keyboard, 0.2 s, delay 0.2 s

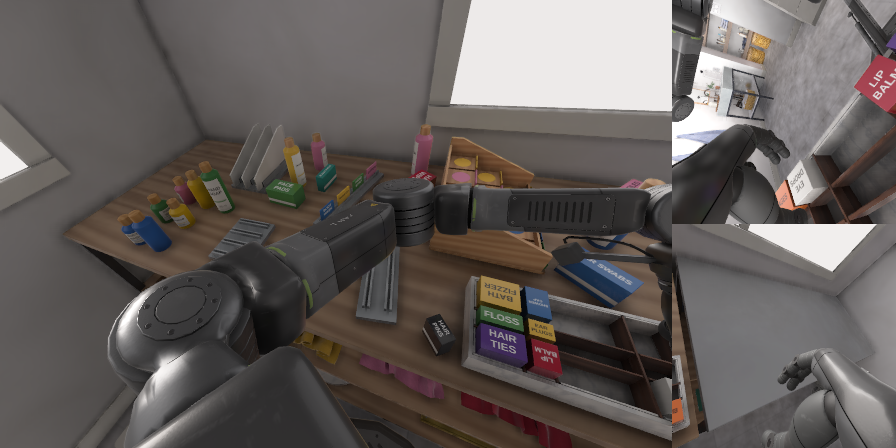R 569 215 -67, -1 100 1, 95 1 32, 56, tips 15 11 124, 24 82 125, 6 82 125, -10 40 66, -21 39 59. L 403 399 76, 47 86 -18, 36 0 93, 61, tips 15 -9 124, 24 -85 125, 6 -86 125, -10 -41 62, -22 -40 56. Base. Head 52 40. Camera 497, -7 70 71, 99 10 0

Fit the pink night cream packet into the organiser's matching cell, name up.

L> a39 r3 w27 q6 j1 ring 0 1 1 little 0 0 1
